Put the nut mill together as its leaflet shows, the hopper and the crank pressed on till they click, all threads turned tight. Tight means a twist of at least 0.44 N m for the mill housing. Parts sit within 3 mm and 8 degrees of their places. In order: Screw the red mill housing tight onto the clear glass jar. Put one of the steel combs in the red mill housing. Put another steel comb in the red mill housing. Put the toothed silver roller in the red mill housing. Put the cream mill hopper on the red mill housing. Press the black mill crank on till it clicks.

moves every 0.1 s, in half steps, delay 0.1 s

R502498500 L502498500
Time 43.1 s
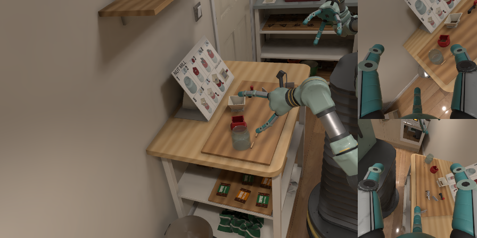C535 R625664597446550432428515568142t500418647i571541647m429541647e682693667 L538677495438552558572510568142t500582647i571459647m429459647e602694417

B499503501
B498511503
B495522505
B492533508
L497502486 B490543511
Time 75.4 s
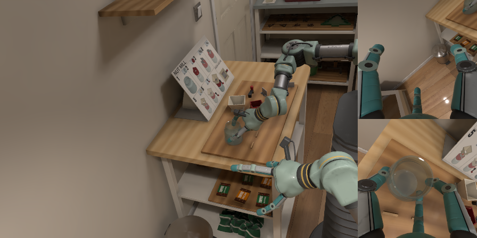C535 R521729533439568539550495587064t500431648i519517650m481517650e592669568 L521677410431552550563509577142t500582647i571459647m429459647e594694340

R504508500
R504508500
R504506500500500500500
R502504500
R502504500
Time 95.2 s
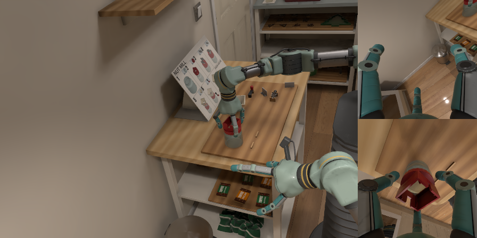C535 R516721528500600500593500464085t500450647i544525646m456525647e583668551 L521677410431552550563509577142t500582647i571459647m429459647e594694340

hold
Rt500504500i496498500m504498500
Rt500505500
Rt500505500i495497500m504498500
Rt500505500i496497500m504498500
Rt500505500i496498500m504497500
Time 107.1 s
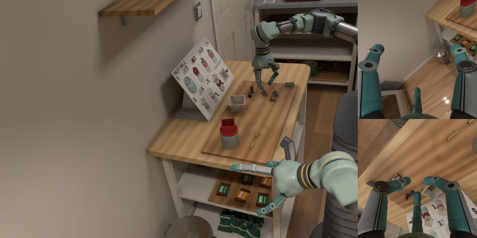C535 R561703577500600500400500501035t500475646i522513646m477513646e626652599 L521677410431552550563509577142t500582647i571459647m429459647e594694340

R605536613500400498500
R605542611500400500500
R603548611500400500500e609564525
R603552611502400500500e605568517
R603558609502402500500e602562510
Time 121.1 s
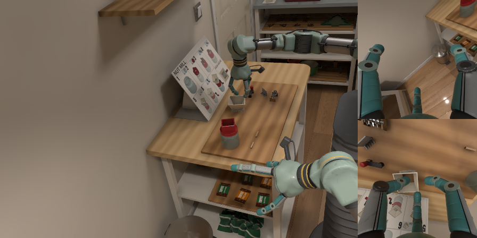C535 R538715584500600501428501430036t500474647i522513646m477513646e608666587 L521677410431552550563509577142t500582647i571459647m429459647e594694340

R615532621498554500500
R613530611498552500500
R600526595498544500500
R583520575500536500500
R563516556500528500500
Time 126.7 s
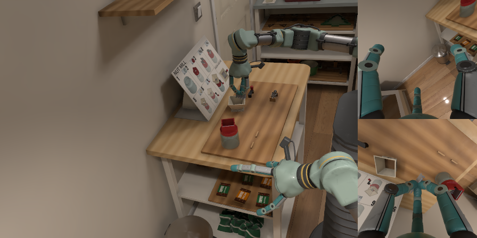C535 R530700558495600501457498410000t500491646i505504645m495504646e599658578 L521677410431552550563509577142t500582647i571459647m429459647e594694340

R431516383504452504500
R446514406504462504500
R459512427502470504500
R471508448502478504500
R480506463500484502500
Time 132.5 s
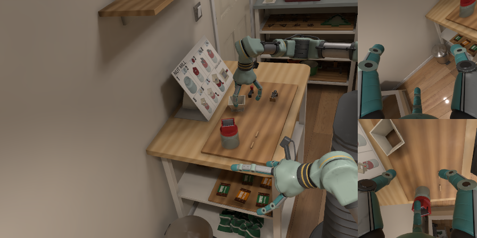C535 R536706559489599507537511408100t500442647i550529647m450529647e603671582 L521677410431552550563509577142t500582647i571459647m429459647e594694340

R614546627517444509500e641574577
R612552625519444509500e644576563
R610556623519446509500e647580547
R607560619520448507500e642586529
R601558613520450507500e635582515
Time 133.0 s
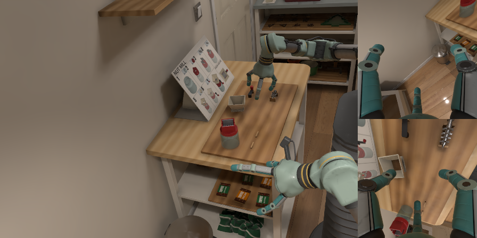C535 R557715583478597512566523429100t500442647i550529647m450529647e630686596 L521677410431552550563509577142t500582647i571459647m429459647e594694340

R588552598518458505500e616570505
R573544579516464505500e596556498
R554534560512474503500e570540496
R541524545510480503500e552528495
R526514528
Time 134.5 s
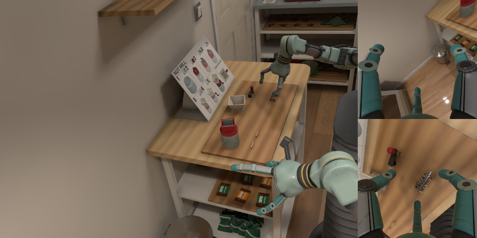C535 R575727604470594516584534457100t500442647i550529647m450529647e657701598 L521677410431552550563510577142t500582647i571459647m429459647e594694340

hold
hold
R498508502
R494516504
R490528505500498500500
R488532507
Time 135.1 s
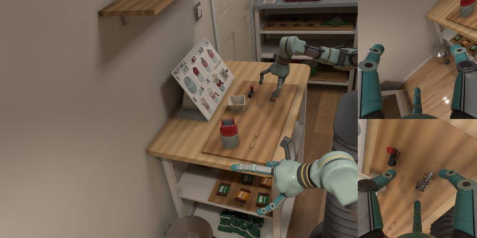C535 R574728604470594516584534457100t500442647i550529647m450529647e656702597 L521677410431552550563510577142t500582647i571459647m429459647e594694340

R490532505
R492528505
R494520504
R496514504
R500508502
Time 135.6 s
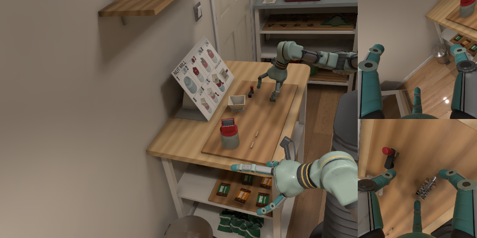C535 R572734605470594515584534458100t500442647i550529647m450529647e655706595 L521677410431552550563509577142t500582647i571459647m429459647e594694340

hold
hold
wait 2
Ri491495500m509495500
hold
Ri491495500m509495500
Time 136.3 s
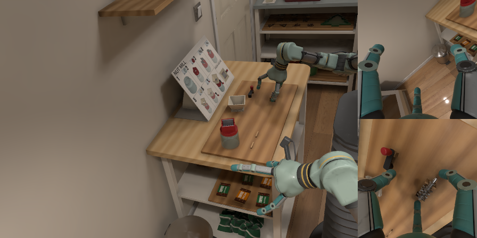C535 R572735606470594516584534458098t500442647i549528647m451528647e655707594 L521677410431552550563509577142t500582647i571459647m429459647e594694340

Ri492495500m509495500
Ri491495499m509495499
Ri491496499
Rm508497499
hold
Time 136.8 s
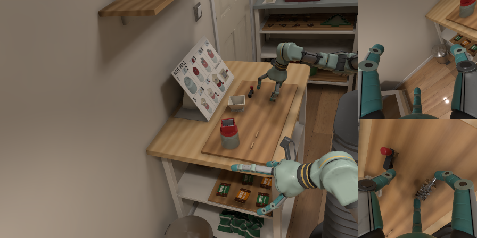C535 R572735605470594516584534458088t500442647i543523647m457523647e655707594 L521677410431552550563510577142t500582647i571459647m429459647e594694340

hold
R502486500
R502472498e490490505
R498446494500502500500e481472513
R491424483498506500500
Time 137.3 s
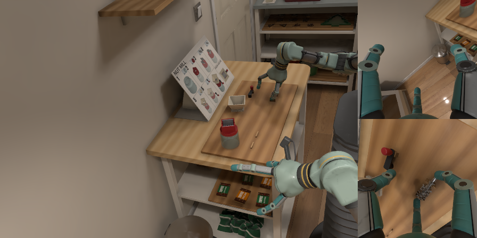C535 R572734606470594516584534458088t500442647i543523647m456523647e655706595 L521677410431552550563510577142t500582647i571459647m429459647e594694340

R474408462498516498500
R456404439496526498500
R441408420496536496500
R432414409496540496500
R428420403496544496500
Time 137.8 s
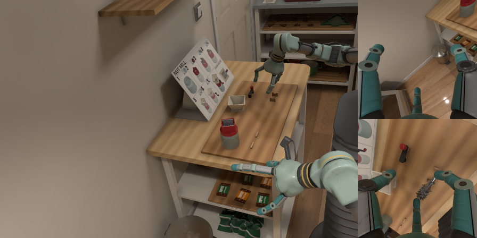C535 R566719598472595517579533448088t500442647i543523647m456523647e645694598 L521677410431552550563510577142t500582647i571459647m429459647e594694340

R426428399498546498500
R422434395498548498500e374404464
R421442393498550498500
R419450391498550498500
R417456389500552500500
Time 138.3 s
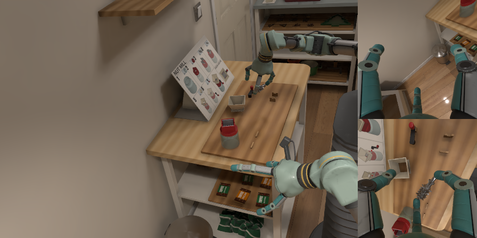C535 R552706579481595523561530427088t500442647i543523647m456523647e622675595 L521677410431552550563510577142t500582647i571459647m429459647e594694340

R417466389500552500500
R417474387502552500500e384434394 Le498500500
R417486387502552502500
R415496384504552502500
R415506386504550502500
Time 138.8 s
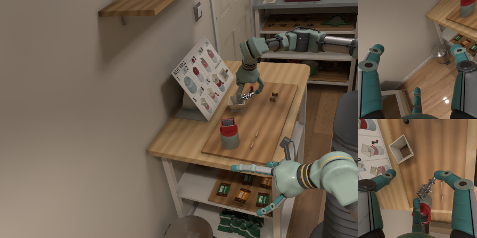C535 R535700558490596528534530411088t500442647i543523647m456523647e599660579 L521677410431552550563509577142t500582647i571459647m429459647e594694340

R417514389506550502500
R426518399506544504500
R439518414506538504500
R454514433504530504500
R467510452502522502500
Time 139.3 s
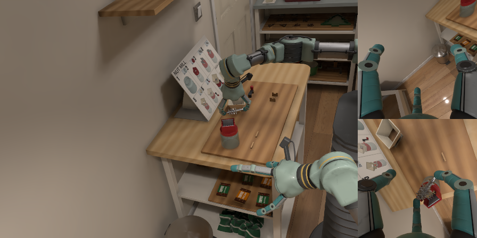C535 R520703538499594533504533406088t500442647i543523647m456523647e583656552 L521677410431552550563509577142t500582647i571459647m429459647e594694340

R482506471502514502500
R493502484
hold
hold
hold
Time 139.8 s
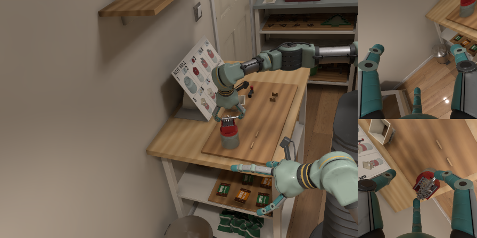C535 R515705532502594534495534406088t500442647i543523647m456523647e579656540 L521677410431552550563509577142t500582647i571459647m429459647e594694340

hold
hold
hold
R506496502
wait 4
R504506500
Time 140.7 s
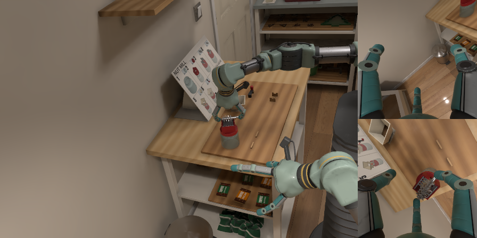C535 R515705532502594534495534406088t500442647i543523647m456523647e579656540 L521677410431552550563509577142t500582647i571459647m429459647e594694340

R506516498
R506526498500502502500
R506530498
R506530500
R506526500
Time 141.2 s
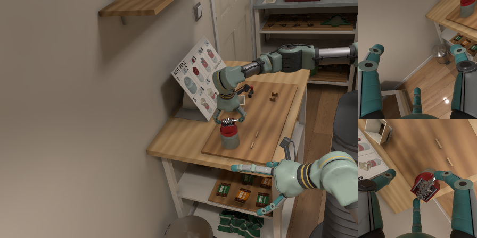C535 R515709532501594534494534406088t500442647i543523647m456523647e579658541 L521677410431552550563509577142t500582647i571459647m429459647e594694340

R504522500
R504516500
hold
hold
hold
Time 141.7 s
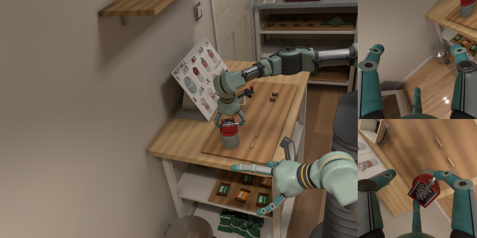C535 R515713532501594534493534406088t500442647i543523647m456522647e579661541 L521677410431552550563509577142t500582647i571459647m429459647e594694340

hold
Ri509505500m500504500
Rm500507500
Ri509505500m499509499
Ri509505499m499508499
Ri503502500m499504499
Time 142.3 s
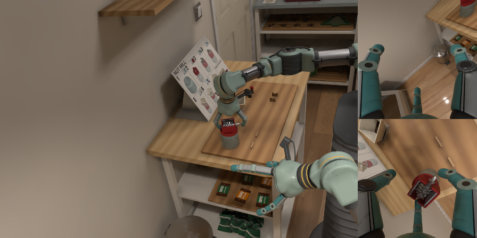C535 R515713532501594534493534406097t500442647i552527647m456529646e579661541 L521677410431552550563509577142t500582647i571459647m429459647e594694340

Rm500497500
Ri498499500m501495500
Ri498500500m501495501
Ri498501500
Rm500498500
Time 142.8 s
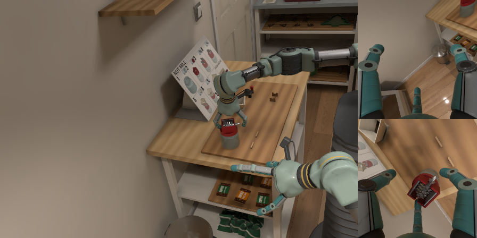C535 R515713531501594534493534406097t500442647i553529647m456527647e579661541 L521677410431552550563509577142t500582647i571459647m429459647e594694340

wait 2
Rt500494499i503502500m489506500
R504492500
R504474498t500495500
R506448500500496500500t500498500
R515420521502482506500
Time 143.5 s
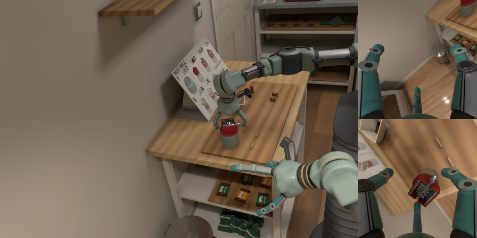C535 R515712531501594534493534406110t500436647i555531647m446531647e579661541 L521677410431552550563509577142t500582647i571459647m429459647e594694340

R525406548501462510500e528468588
R537414582503440518500e555496642
R547436607505424522500
R552464624510416527500
R556484628514412529500
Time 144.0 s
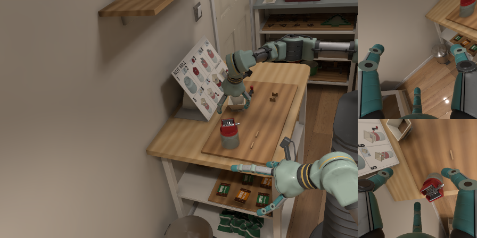C535 R519698543482593533519536409111t500436646i555532647m445532646e586657559 L521677410431552550563509577142t500582647i571459647m429459647e593694340

R556504630522412529500
R556522630526414532500
R556542632534418532500e654654596
R554560632538420534500
R554576630542424535500
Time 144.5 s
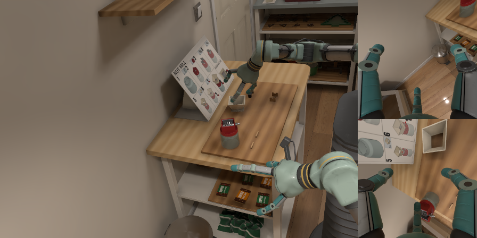C535 R528701567448581525555555437111t500436646i555532647m445532646e610679585 L521677410431552550563509577142t500582647i571459647m429459647e594694340

R550584623546430535500
R545578607544440533500
R537568586538452528500
R528552564529464522500
R519540545521474515500
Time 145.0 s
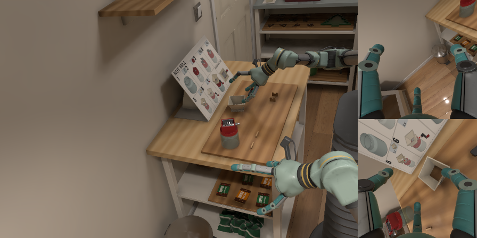C535 R536715587424563517560577479111t500436646i555532647m445532646e642699596 L521677410431552550563510577142t500582647i571459647m429459647e594694340

R512524529
hold
R504502506502496504500
hold
hold
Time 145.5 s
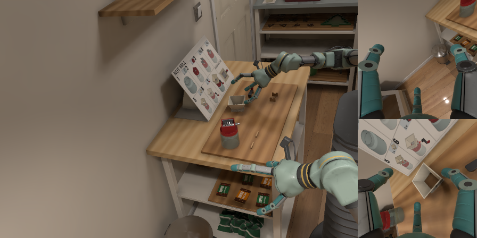C535 R537719592420558515557582490111t500436646i555532647m445532646e652701597 L521677410431552550563509577142t500582647i571459647m429459647e594694340

R502498500500500500500
Rt500504500i497498500m503498500
R492506501t500507501i494497501m506497501
R480514503t500503500i497499500m503498500
R468522504500498500500t500505500i494497500m507496500
R460528503t500499500i501500500m499500500
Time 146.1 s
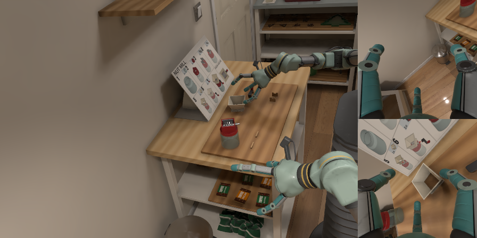C535 R536720592420558515557582490102t500441647i551530647m449530647e651701597 L521677410431552550563510577142t500582647i571459647m429459647e594694340

R462528506t500502500i495497500m505497500
R466524506t500498500i502501500m497502500
R474518504
R480512503
R488508501
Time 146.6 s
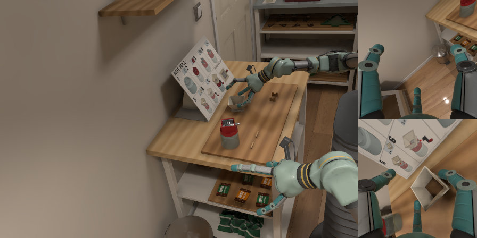C535 R529726593420558514557582490100t500441647i550529647m450529647e646703594 L521677410431552550563509577142t500582647i571459647m429459647e594694340

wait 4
R502498500
hold
R500498500
hold
hold
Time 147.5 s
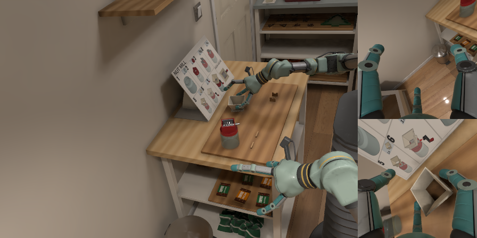C535 R527727593419558514557582490103t500441647i551529647m449530647e644704593 L521677410431552550563509577142t500582647i571459647m429459647e594694340

hold
Ri491495500m509495500
Ri490494500m510494500
Ri490494500m510494500
Ri490495500m510494500
Ri489495499m511495499
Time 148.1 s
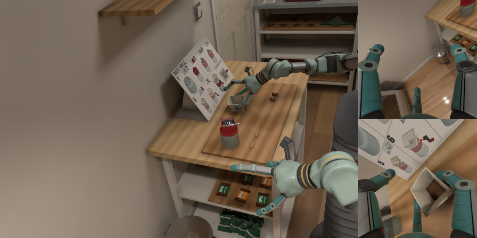C535 R527727593419558514557582490092t500441647i545525647m455525647e644704593 L521677410431552550563509577142t500582647i571459647m429459647e594694340

hold
Ri490497499m510498499
Ri490498499
Ri490499499
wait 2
R502482500
R502464498e492492503
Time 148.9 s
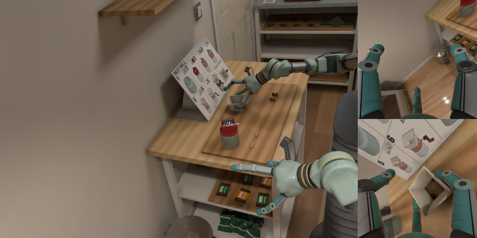C535 R527727593419558514557582490090t500440647i544523647m456523647e644704593 L521677410431552550563509577142t500582647i571459647m429459647e594694340

R499430490e484478507
R494402476e471466510
R483386449500496500500e452460505
R473384420
R465394396500494500500
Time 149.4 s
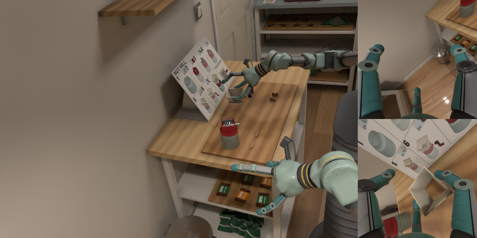C535 R525713589419558513557582491090t500440647i544523647m456523647e640700594 L521677410431552550563510577142t500582647i571459647m429459647e594694340

R459400381500494500500
R456412371500492500500
R454420367500492500500
R455432363500492500500e395472443
R454444365500492500500e400478436
